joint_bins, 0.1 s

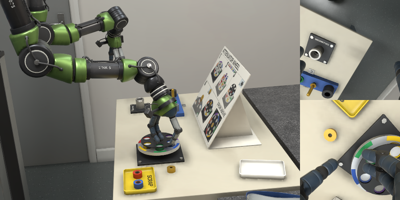R joints -17 6 76 -36 -62 -114, 525 -140 95, -2 1 -100, -80 60 2, 35, tips 0 -27 145, 12 25 146, -12 26 146. L joints 34 -11 109 -39 -91 -101, 308 457 186, 0 0 -100, -43 90 0, 126, tips 0 75 145, 12 -74 147, -12 -74 147. Torso joints 835. Base. Camera 569 -1539 743, -6 94 -34, 100 4 -7

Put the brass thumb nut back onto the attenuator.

135 130 119 136 144 112 72 128 128 128 128 128 128 128 128 128 128 128 128 128 128 128 255 128 128 128 128 128 128 128 128 128 128 128 128 128
